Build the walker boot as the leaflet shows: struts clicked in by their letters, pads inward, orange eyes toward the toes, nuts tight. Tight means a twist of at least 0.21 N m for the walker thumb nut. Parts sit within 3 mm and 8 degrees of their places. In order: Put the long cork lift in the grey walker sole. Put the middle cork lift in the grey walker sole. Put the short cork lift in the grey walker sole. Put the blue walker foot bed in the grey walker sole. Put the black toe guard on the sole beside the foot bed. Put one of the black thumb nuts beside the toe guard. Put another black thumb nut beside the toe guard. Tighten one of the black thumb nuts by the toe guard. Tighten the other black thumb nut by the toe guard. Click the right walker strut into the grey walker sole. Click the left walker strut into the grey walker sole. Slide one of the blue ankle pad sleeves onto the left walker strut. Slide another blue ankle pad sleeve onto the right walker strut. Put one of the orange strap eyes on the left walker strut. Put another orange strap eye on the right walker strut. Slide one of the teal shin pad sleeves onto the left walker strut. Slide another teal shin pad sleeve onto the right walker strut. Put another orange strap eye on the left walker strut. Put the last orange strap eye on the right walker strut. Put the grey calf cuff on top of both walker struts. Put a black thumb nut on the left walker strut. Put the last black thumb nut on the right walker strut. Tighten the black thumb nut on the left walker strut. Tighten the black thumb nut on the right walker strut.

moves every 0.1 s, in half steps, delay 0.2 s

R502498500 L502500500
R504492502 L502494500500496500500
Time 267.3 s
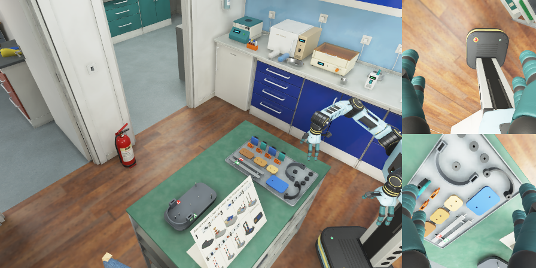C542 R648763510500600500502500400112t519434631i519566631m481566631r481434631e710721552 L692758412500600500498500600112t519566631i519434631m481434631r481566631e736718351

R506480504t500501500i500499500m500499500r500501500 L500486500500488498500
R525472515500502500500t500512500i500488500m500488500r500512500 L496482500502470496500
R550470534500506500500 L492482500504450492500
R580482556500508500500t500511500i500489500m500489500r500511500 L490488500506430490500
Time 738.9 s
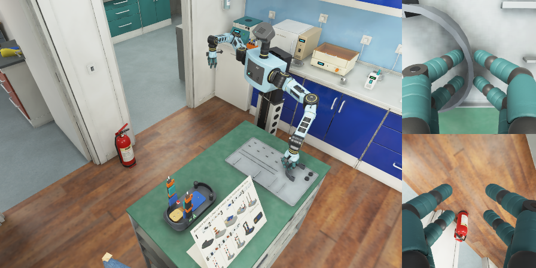C542 R518769769500600500525500403037t519473632i519527631m481527631r481473631e569733824 L637820529500600500428500569009t519512631i519487631m481487631r481513631e670742594

Lt500498499i500503499m500503499r500498499
Lt500489494i500517491m500516492r500485492
Lt500481488i500529481m500529482r500472482
Lt500475484i500536474m500535475r500465475
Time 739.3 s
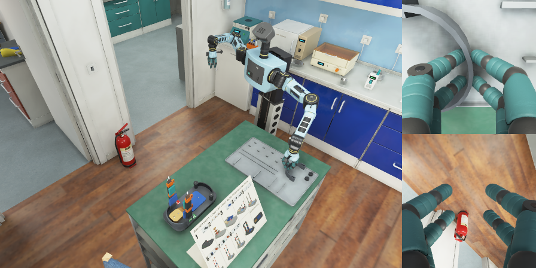C542 R518769770500600500525500403037t519473632i519527631m481527631r481473631e569733824 L636820529500600500428500569004t519509632i519489632m481489632r481510632e670742594

Lt500476485
L500498502t500477486
Re500500498 Le496488496
hold
hold
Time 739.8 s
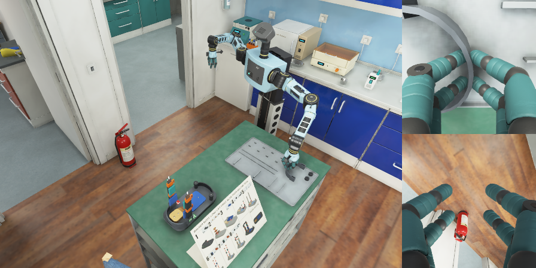C542 R518769769500600500525500403037t519473632i519527631m481527631r481473631e569733824 L637820529500600500428500569000t519508630i519491631m481491631r481508631e670742594

hold
hold
hold
hold
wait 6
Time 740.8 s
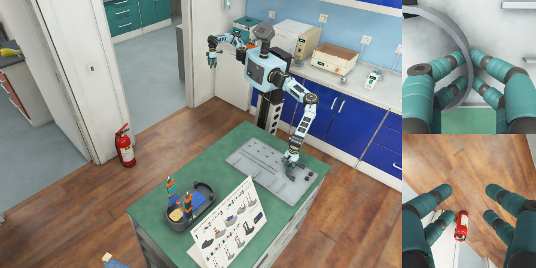C542 R518769769500600500525500403037t519473632i519527631m481527631r481473631e569733824 L636820529500600500428500569000t519508630i519491631m481492631r481508631e670741594

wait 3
L500496502
L500488502
L500474502
L500450502
L502428502
L502400502
L502382502500500498500
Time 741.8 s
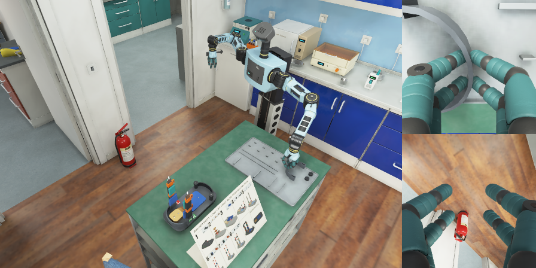C542 R518769769500600500525500403037t519473632i519527631m481527631r481473631e569733824 L636817529499600500428500569000t519508630i519491631m481491631r481508631e671741594

L502368502
L500364502
L500362502
L500362502
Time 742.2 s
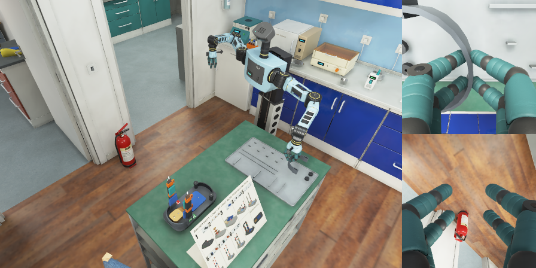C542 R519769769500600500525500403037t519473632i519527631m481527631r481473631e569733824 L636796529500600499428500569000t519508630i519491631m481491631r481508631e674740596

L500362502
L500364504
L500364504
L500364504t499478487i500535474
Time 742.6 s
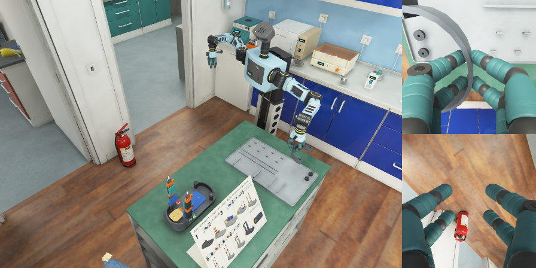C542 R519769769500600500525500403037t519473632i519527631m481527631r481473631e569733824 L636774529500600499428500569000t519508630i519491631m481491631r481508631e671737594

L500372502
L500384504
Re496520500 L500412504e496296542
L500436504e445272572
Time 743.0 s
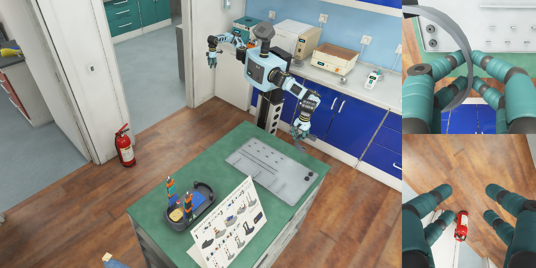C542 R518769769500600500525500403037t519473632i519527631m481527631r481473631e570727824 L636752529499600499428500569000t518508630i519491631m481491631r481508631e667729592

Re488550497 L492446500e435294565
Le410306550
hold
hold
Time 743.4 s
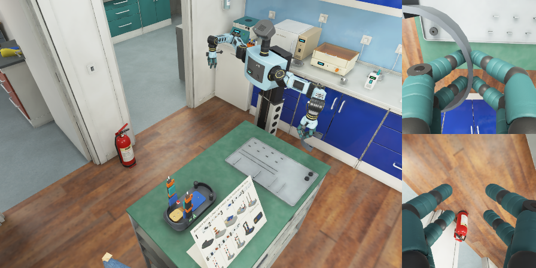C542 R519769769500600500525500403037t519473632i519527631m481527631r481473631e569733824 L649754531498600506424495565000t518508630i519491631m481491631r481508631e673714600

hold
hold
hold
hold
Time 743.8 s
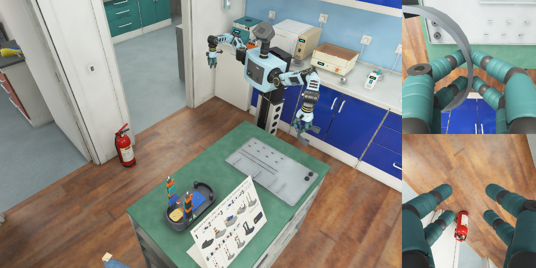C542 R518769770500600500525500403037t519473632i519527631m481527631r481473631e569733824 L636742530502600500428501569000t518508630i519491631m481491631r481508631e660700601

L506498502 B501497502
B503489508
B507476516
B511464523
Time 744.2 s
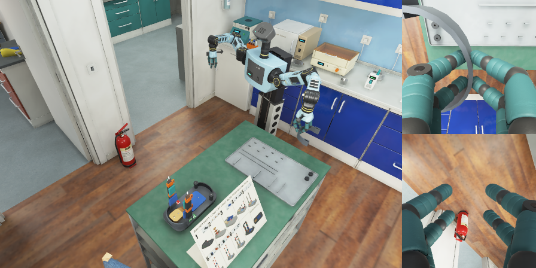C542 R519768769500600500525500403037t519473632i519527631m481527631r481473631e566733825 L637743529500600500428500569000t518508630i519491631m481491631r481508631e659700602

B515453530
B518445535
B520439539
B520437541
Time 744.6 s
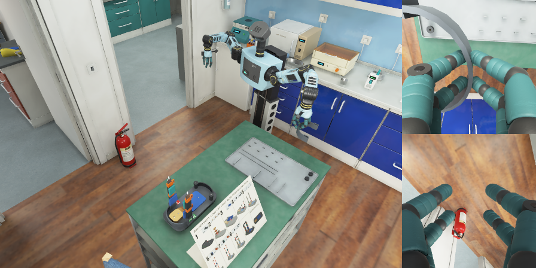C542 R505769773500600500531500405037t519473632i519527631m481527631r481473631e552733830 L637742540500600500424500565000t518508630i519491631m481491631r481508631e656700613

B520437541
B520440539
B518445535
B515453530
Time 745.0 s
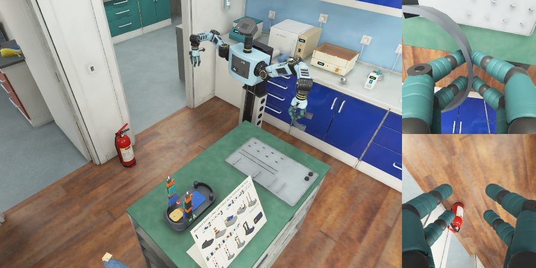C542 R479769777500600500542500409037t519473632i519527631m481527631r481473631e519733839 L637742561500600500417500556000t518508630i519491631m481491631r481508631e648700635

B511464524
B508476516
B504489507
B502497502
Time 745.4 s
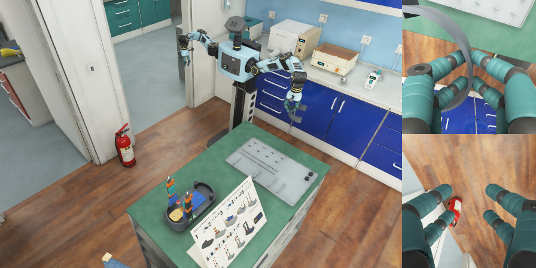C542 R458769778500600500549500413037t519473632i519527631m481527631r481473631e493733843 L633742577501600500412501548000t518508630i519491631m481491631r481508631e639700651

B504499502
B509497504
Lt500479488i500536473 B514495507
B518493509
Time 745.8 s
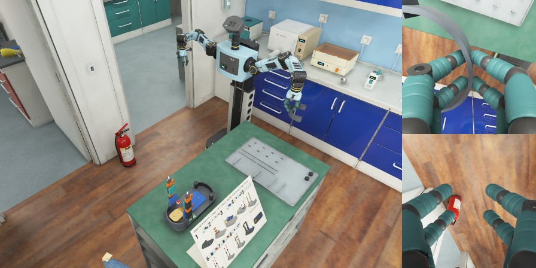C542 R456768776500600500551500414037t519473632i519527631m481527631r481473631e487733842 L635743578500600500412500547000t518508630i519491631m481491631r481508631e637700653

B523492511
B527490512
B531489514
B534488516
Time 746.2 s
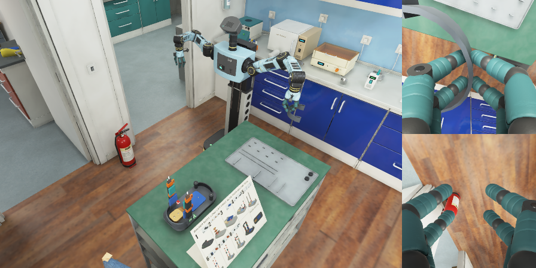C542 R446769770500600500553500415037t519473632i519527631m481527631r481473631e476733836 L631742576500600500410500544000t519508630i519491631m481491631r481508631e631700651

B538487518
B542486520
B545484522
B548483523
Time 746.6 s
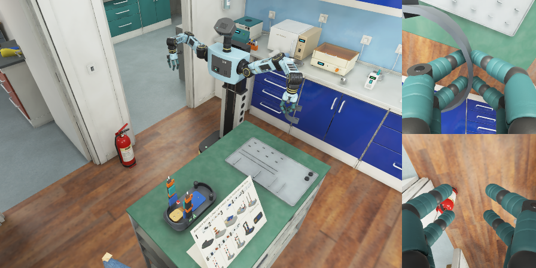C542 R432769757500600500557500418037t519473632i519527631m481527631r481473631e457733824 L626742572500600500408500540000t519508630i519491631m481491631r481508631e622700647

B552482524
B555482526
B557481527
B560480528
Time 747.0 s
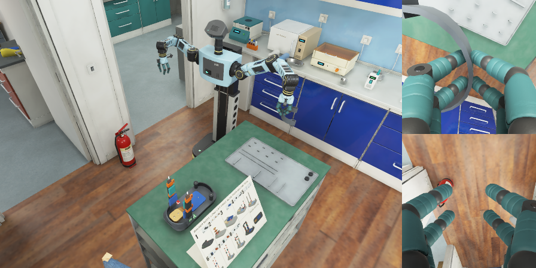C542 R413769738500600500562500422037t519473632i519527631m481527631r481473631e433733806 L618742567500600500406500534000t519508630i519491631m481491631r481508631e609700641

B563479529
B565478531
B566477532
B567477532
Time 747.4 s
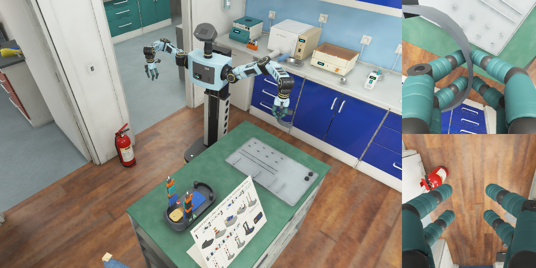C542 R394769717500600500568500426037t519473632i519527631m481527631r481473631e412733788 L611742560500600500404500527000t519508630i519491631m481491631r481508631e598700634

B569477533
B570477533
B571476534
B572476534
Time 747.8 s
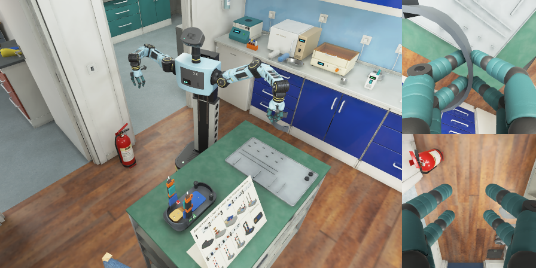C542 R372769687500600500574500433037t519473632i519527631m481527631r481473631e384733760 L602742551500600500402500518000t519508630i519491631m481491631r481508631e583700624

B572476534
B572476534
B572476534
B571476534
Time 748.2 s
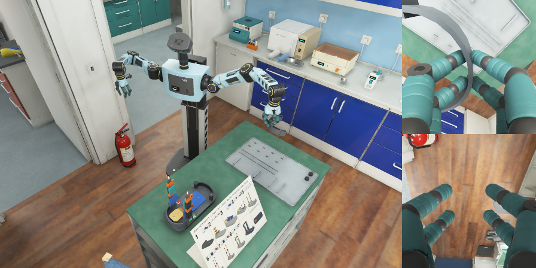C542 R352769654500600500580500440037t519473632i519527631m481527631r481473631e357733728 L594742541500600500400500509000t519508630i519491631m481491631r481508631e568700611

B570477533
B569477532
B569477532
B567477532
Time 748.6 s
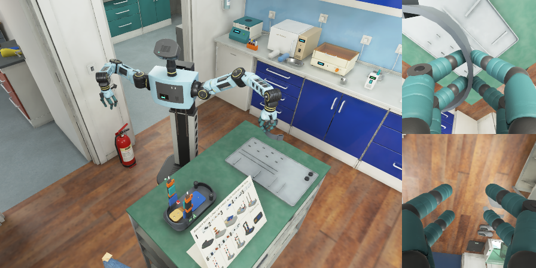C542 R335769619500600500586500448037t519473632i519527631m481527631r481473631e333733693 L587742530500600500400500499000t519508630i519491631m481491631r481508631e554700598

B565478531
B562479529
B560480528
Lt499479489m501534475r501467476 B558481527
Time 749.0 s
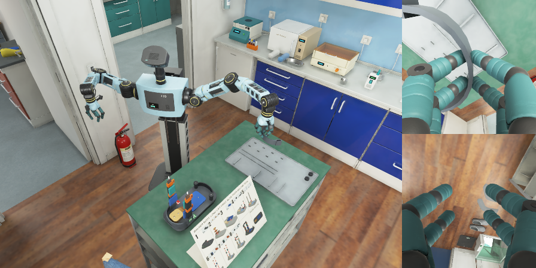C542 R321769581500600500590500457037t519473632i519527631m481527631r481473631e309733650 L581742517500600500401500489000t519508630i519491631m481491631r481508631e540700580

B555481526
B552482525
B549483524
B546484522
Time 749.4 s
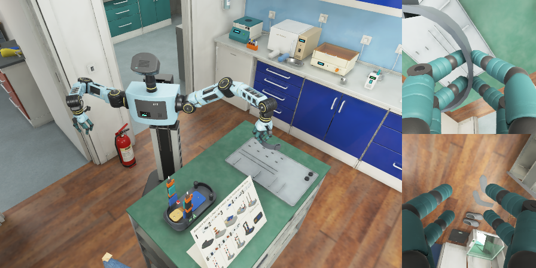C542 R314769554500600500593500463037t519473632i519527631m481527631r481473631e299733627 L578742508500600500402500482000t518508631i519491631m481491631r481508631e534700570

B543485520
B539487518
B535488517
B531489515
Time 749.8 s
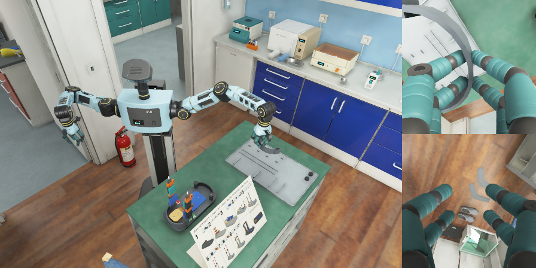C542 R309769529500600500595500470037t519473632i519527631m481527631r481473631e290733601 L575742500500600500403500476000t518508631i519491631m481491631r481508631e527700559

B527490513
B523492511
B519493509
B515495507
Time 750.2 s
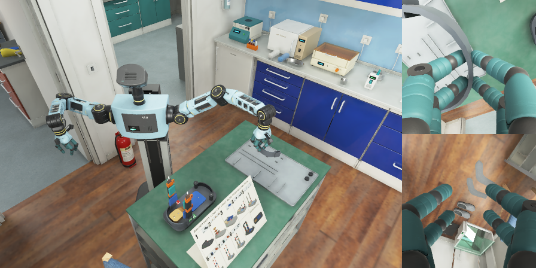C542 R306769510500600500597500474037t519473632i519527631m481527631r481473631e283733580 L573742494500600500404500472000t518508631i519491631m481491631r481508631e523700550

B510496505
B506498503
hold
hold
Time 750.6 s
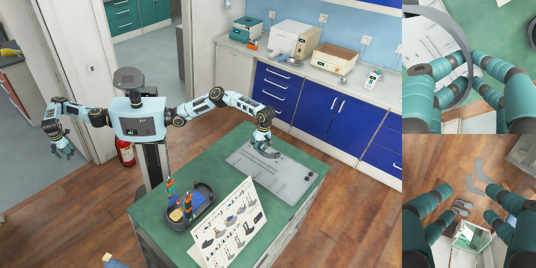C542 R305769503500600500597500476037t519473632i519527631m481527631r481473631e282733574 L573742492500600500405500470000t518508631i519491631m481491631r481508631e521700547

hold
hold
hold
hold
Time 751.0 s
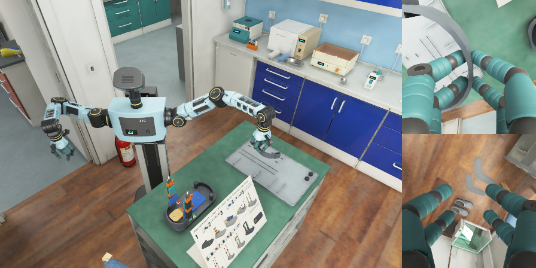C542 R306769503500600500597500476037t519473632i519527631m481527631r481473631e281733573 L573742492500600500405500470000t518508631i519491631m481491631r481508631e521700547

hold
hold
L498498502
L484496489500496500500
L460494464500488500500
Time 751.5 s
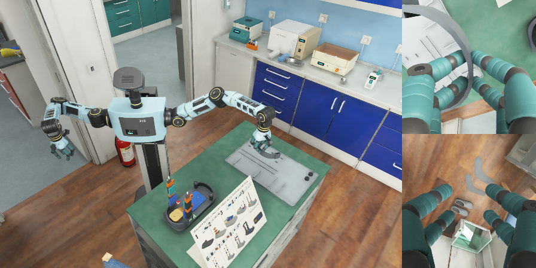C542 R306769503500600500597500476037t519473632i519527631m481527631r481473631e281733573 L573742492500600500405500470000t518508631i519491631m481491631r481508631e521700547

L423490432498478500500i501536472r501467477e491488486
L384486405498468500500e487486479
L347484391498460498500e485484473
L319484392500456498500e481480469
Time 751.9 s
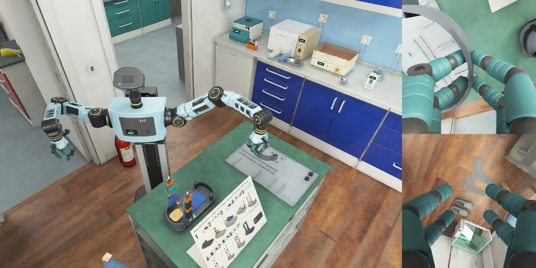C542 R306769503500600500597500476037t519473632i519527631m481527631r481473631e281733573 L566742485500600500407500463000t518508631i519491631m481492631r481508631e520699545

L304488403500456498500e479480467
L307492423500458498500e479482469
L326496448498462498500e483486473
L363498470498470498500e487492479
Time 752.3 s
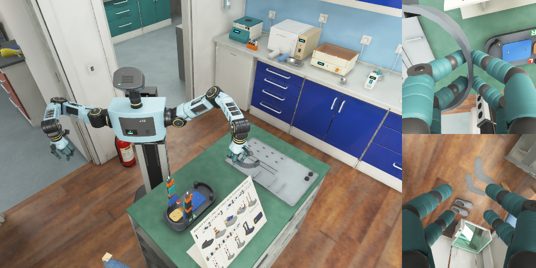C542 R305769502500600500597500476037t519473632i519527631m481527631r481473631e281733573 L538740467502600501419503442000t518508631i519491631m481492631r481508631e517696540

L409500486498480500500e493496488
Le496500492
L482500499
hold
